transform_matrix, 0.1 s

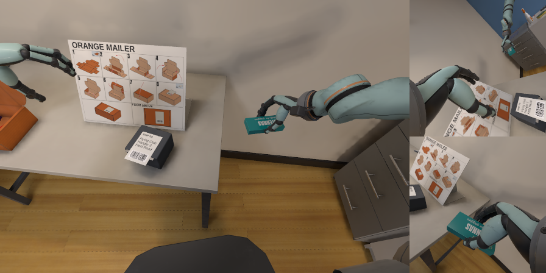R 423 -233 200, 0 41 -91, 100 0 0, 40, tips 13 10 104, 18 63 105, 4 63 105. L 460 234 348, 18 -38 -91, -38 83 -42, 69, tips 13 2 104, 18 -80 105, 3 -80 105. Base. Head -8 49. Camera 111 -17 587, 59 -9 -80, -15 -99 1
right matrix: -0.004 1.000 0.000 0.423 0.911 0.004 0.412 -0.233 0.411 0.001 -0.911 0.200; gripper: 0.040; thumb: 0.013 0.010 0.104; index: 0.018 0.063 0.105; middle: 0.004 0.063 0.105
left matrix: -0.908 -0.377 0.181 0.460 -0.418 0.827 -0.375 0.234 -0.008 -0.416 -0.909 0.348; gripper: 0.069; thumb: 0.013 0.002 0.104; index: 0.018 -0.080 0.105; middle: 0.003 -0.080 0.105
base: 0.000 0.000 0.000
head: -0.148 0.847

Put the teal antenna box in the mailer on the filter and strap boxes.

right matrix: -0.004 1.000 0.000 0.423 0.912 0.004 0.409 -0.230 0.409 0.001 -0.912 0.201; gripper: 0.025; thumb: 0.014 0.020 0.103; index: 0.017 0.057 0.104; middle: 0.004 0.060 0.104
left matrix: -0.908 -0.378 0.180 0.460 -0.419 0.826 -0.377 0.237 -0.006 -0.418 -0.908 0.347; gripper: 0.070; thumb: 0.013 0.001 0.104
base: 0.002 0.015 -0.004
